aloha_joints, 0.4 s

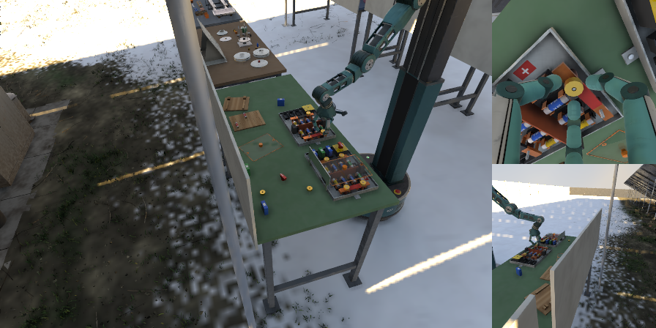R joints -16 41 38 -4 -112 -7, 516 120 909, 9 4 -99, 92 38 10, 36, tips 0 -27 152, 23 13 152, -22 13 152. Torso joints 834. Base. Camera 1143 1260 1890, -11 -72 -69, -97 24 -9
[-0.278, 0.708, 0.663, -0.067, -1.962, -0.126, 0.24, 0.000, -0.027, 0.152, 0.023, 0.013, 0.152, -0.022, 0.013, 0.152, 0.834, 0.000, 0.000, 0.000]

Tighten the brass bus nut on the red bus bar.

[-0.353, 0.584, 0.900, -0.502, -1.797, -1.045, 0.24, 0.000, -0.027, 0.152, 0.022, 0.013, 0.152, -0.023, 0.013, 0.153, 0.834, 0.000, 0.000, 0.000]
